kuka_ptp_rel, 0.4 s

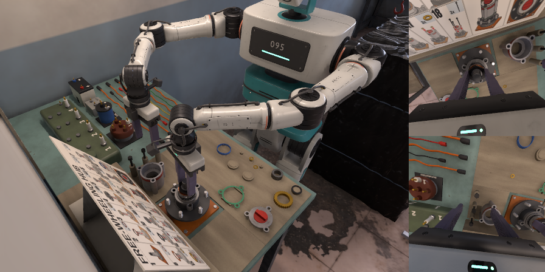R joints 84 40 -85 84 85 -91 46, 531 -237 943, 0 0 -100, 5 100 0, 85. L joints 87 -4 -92 44 89 -87 -147, 573 -7 930, 0 0 -100, -25 -97 0, 45. Torso joints 394. Base. Camera 919 358 1602, -56 -47 -68, -65 76 1

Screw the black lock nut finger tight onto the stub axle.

R: PTP_REL {A1 -0.28, A2 0.08, A3 -0.32, A4 0.03, A5 -0.14, A6 0.56, A7 -0.03}
L: PTP_REL {A1 0.73, A2 -0.39, A3 -2.94, A4 -0.42, A5 2.61, A6 1.54, A7 -17.81}
L: GRIP(59.2)
SET_torso({t1 4.2})
